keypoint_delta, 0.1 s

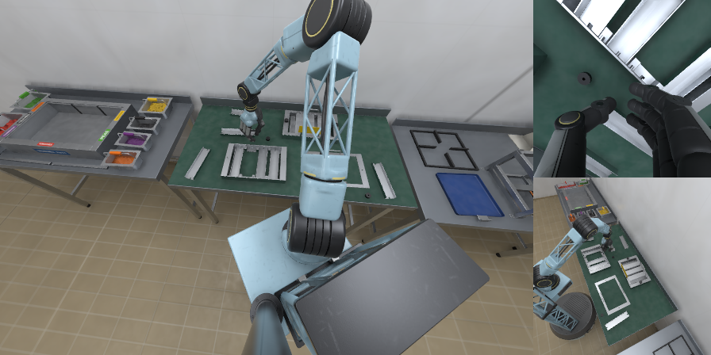R -76 762 751, 1 100 -1, -81 0 -58, 18, tips 0 -22 176, 30 20 178, 0 19 178, -30 19 178. Base. Camera 837, 0 86 51, 100 0 0

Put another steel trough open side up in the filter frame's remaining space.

R494500547495500508505501497t500499500i500500500m500501499r500500500 B500500500
